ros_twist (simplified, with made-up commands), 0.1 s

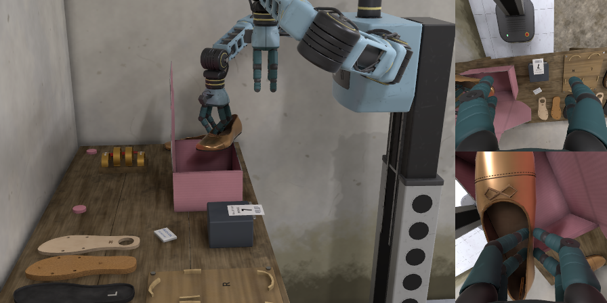R 460 -183 178, 0 0 -100, 88 -48 0, 2, tips 18 -8 130, 19 9 131, -19 9 130, -19 -10 131. L 342 157 402, 0 0 -100, 6 100 0, 112, tips 19 66 131, 19 -66 131, -19 -66 131, -19 66 131. Base. Camera 473 1457 677, -3 -94 -33, -100 3 0

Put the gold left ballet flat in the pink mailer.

right_twist: {linear: {x: 0.046, y: 0.144, z: -0.018}, angular: {x: 0.03, y: 0.01, z: 0.93}}
right_gripper: {position: 0.000}
right_thumb: {thumb_x: 0.000, thumb_y: 0.000, thumb_z: 0.000}
right_index: {index_x: 0.000, index_y: 0.000, index_z: 0.000}
right_middle: {middle_x: 0.000, middle_y: 0.000, middle_z: 0.000}
right_ring: {ring_x: 0.000, ring_y: 0.000, ring_z: 0.000}
left_twist: {linear: {x: 0.000, y: 0.000, z: 0.000}, angular: {x: 0.00, y: 0.00, z: 0.00}}
left_gripper: {position: 0.112}
left_thumb: {thumb_x: 0.000, thumb_y: 0.000, thumb_z: 0.000}
left_index: {index_x: 0.000, index_y: 0.000, index_z: 0.000}
left_middle: {middle_x: 0.000, middle_y: 0.000, middle_z: 0.000}
left_ring: {ring_x: 0.000, ring_y: 0.000, ring_z: 0.000}
cmd_vel: {linear: {x: 0.000, y: 0.000}, angular: {z: 0.00}}
